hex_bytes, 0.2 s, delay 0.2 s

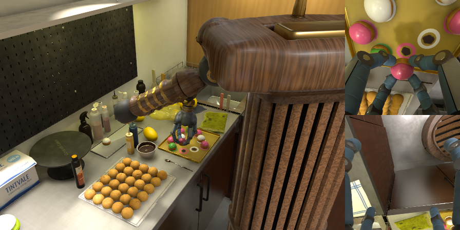R 705 806 1393, 0 100 0, -100 0 -9, 195, tips 0 -110 179, 109 0 179, 0 109 179, -109 0 179. L 54 957 1332, -12 98 -18, 90 19 39, 42, tips 0 31 178, 30 0 178, 0 -31 178, -30 0 178. Base. Camera 1035, 0 51 86, 100 0 0

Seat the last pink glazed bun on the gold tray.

8048067FD80080080000080080080080080080080080080080080080080D81C8A0800800800DCB800800800800800800800800800800800800800800800
